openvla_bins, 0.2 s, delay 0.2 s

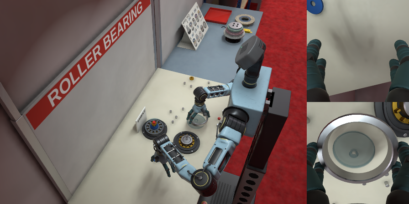R 298 101 1806, 6 68 73, -94 29 -20, 112, tips 19 -68 129, 19 68 130, -19 68 130, -19 -69 129. L 52 348 1496, 5 69 72, 69 50 -52, 112, tips 19 66 131, 19 -66 131, -19 -66 131, -19 66 131. Base. Camera 1499, -5 -69 -72

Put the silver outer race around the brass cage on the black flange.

108 148 107 128 128 128 241 128 128 128 128 128 128 128 128 128 128 128 128 128 128 128 128 128 128 255 128 128 128 128 128 128 128 128 128 128 128 128 128 128 128
